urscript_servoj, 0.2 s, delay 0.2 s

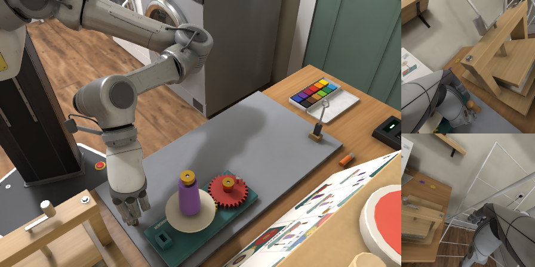R joints 100 43 -64 103 -108 95 -100, 562 7 290, 0 0 -100, 100 0 0, 104, tips 9 -10 133, 25 112 135, 7 113 135, -11 113 131. L joints 20 66 -25 131 40 -79 54, 563 350 67, 0 0 -100, -100 0 0, 17, tips 15 -28 134, 16 -76 135, 7 -47 80, -11 -44 72. Torso joints 593. Camera 961 406 651, -68 17 -71, 27 96 -3
servoj([1.7484, 0.7437, -1.1167, 1.8013, -1.8801, 1.6500, -1.7466]) # right
rq_move(0) # right
set_thumb([0.009, -0.010, 0.133]) # right
set_index([0.025, 0.112, 0.135]) # right
set_middle([0.007, 0.113, 0.135]) # right
set_ring([-0.011, 0.113, 0.131]) # right
servoj([0.3515, 1.1441, -0.4346, 2.2919, 0.7047, -1.3838, 0.9425]) # left
rq_move(214) # left
set_thumb([0.015, -0.028, 0.134]) # left
set_index([0.016, -0.076, 0.135]) # left
set_middle([0.007, -0.047, 0.080]) # left
set_ring([-0.011, -0.044, 0.072]) # left
set_torso([0.593])

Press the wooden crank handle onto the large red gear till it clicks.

servoj([0.3382, 1.1353, -0.4429, 2.2827, 0.6823, -1.3688, 0.9391]) # left
rq_move(236) # left
set_thumb([0.016, -0.035, 0.134]) # left
set_index([0.016, -0.069, 0.135]) # left
set_ring([-0.011, -0.043, 0.072]) # left
